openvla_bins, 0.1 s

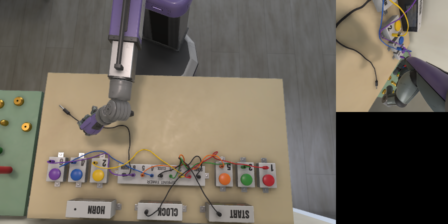R -313 22 1001, -58 -38 72, -41 90 15, 17, tips 17 23 104, 17 73 105, 6 36 87, -8 31 78, -18 32 70. Base. Camera 1120, 0 -23 -97

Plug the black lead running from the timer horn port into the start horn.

110 123 139 119 125 138 47 128 128 128 128 128 128 128 128 128 128 128 128 128 128 128 128 128 128
